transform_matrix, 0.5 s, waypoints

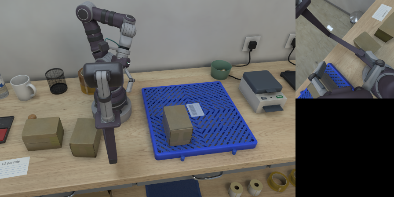R 21 -164 260, -32 -53 -78, -81 58 -6, 92. Camera 32 -794 757, 12 75 -66, 99 -15 1
matrix: -0.486 -0.813 -0.320 0.021 -0.620 0.579 -0.530 -0.164 0.617 -0.059 -0.785 0.260; gripper: 0.092

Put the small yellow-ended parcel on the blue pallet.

matrix: -0.765 -0.480 -0.429 -0.156 -0.348 0.869 -0.352 -0.172 0.542 -0.120 -0.832 0.222
